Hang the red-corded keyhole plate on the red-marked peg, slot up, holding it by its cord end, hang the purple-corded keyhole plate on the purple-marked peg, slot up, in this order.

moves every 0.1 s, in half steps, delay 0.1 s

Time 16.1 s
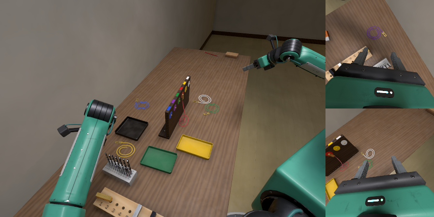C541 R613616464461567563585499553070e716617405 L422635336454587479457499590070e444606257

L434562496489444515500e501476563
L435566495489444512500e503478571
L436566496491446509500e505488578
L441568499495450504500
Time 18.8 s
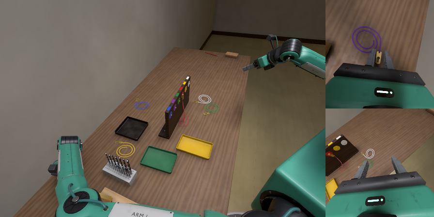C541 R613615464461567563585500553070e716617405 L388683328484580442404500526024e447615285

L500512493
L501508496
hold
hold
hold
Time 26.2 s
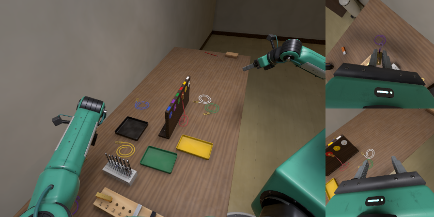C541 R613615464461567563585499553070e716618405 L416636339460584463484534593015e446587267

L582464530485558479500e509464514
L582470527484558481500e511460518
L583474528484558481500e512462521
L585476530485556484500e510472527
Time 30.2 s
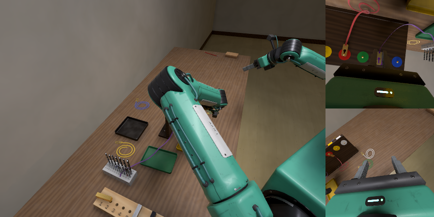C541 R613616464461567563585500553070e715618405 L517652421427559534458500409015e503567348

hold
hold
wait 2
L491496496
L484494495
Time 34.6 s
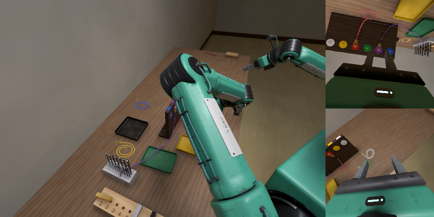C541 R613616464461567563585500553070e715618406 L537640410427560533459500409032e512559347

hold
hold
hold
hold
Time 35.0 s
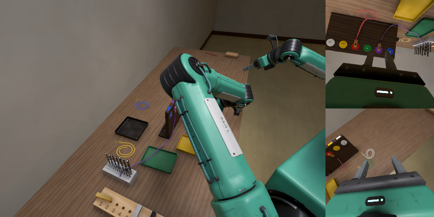C541 R613616464461567563585500553070e715618406 L537640410427560533459500409032e512559347

hold
hold
hold
hold
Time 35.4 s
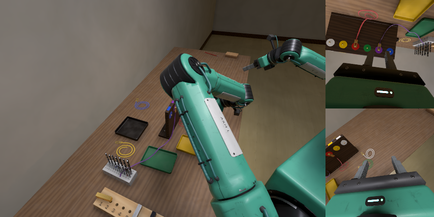C541 R613616464461567563585500553070e715618406 L537640410427560533459500409032e512559347

done
